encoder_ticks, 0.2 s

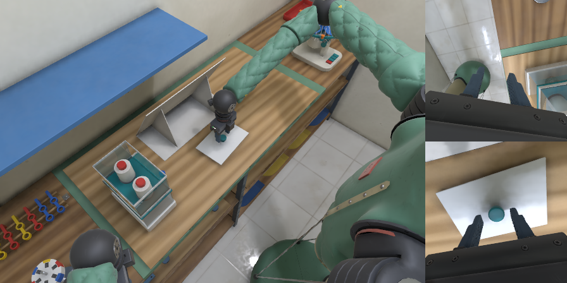R joints 87 44 -114 116 -104 67 -99, 643 -159 59, 0 0 -100, -11 -99 0, 52. L joints 108 85 -114 130 87 -84 -78, 537 458 250, 0 0 -100, 84 -54 0, 43. Torso joints 775. Base. Camera 278 432 1021, 33 -46 -82, -82 -57 0
3041,2550,749,3367,862,2814,925,52,3273,3019,753,3529,3035,1093,1164,43,775,0,0,2048

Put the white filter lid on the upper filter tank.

3026,2546,745,3355,846,2803,926,52,3273,3020,753,3530,3035,1093,1165,43,775,0,0,2048
